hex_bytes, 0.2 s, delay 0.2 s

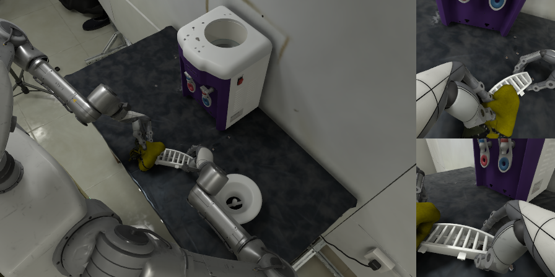R -64 1059 547, -54 82 18, 31 0 95, 40, tips 14 21 134, 25 79 136, 7 76 135, -12 72 132. L -209 1005 589, 27 69 -67, -50 -50 -71, 5, tips 15 -32 135, 26 -52 135, 9 -55 137, -11 -46 129. Base. Camera 1088, 1 85 52, 100 -1 0

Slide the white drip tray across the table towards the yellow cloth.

803801802800800800C168008008008008008008008008007FA7F48036E59677C1800800800FFF800800800800800800800800800800800800800800800
